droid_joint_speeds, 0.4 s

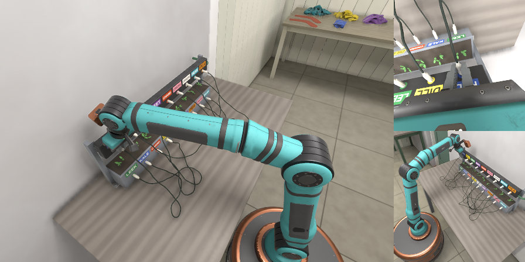R joints -34 9 79 -6 74 18, 698 402 234, 32 10 -94, -29 96 0, 12. Camera 128 497 833, 53 -45 -72, -66 -75 -2

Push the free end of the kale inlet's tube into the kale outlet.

[0.01, 0.05, -0.04, -0.03, -0.07, 0.00, 1.00]
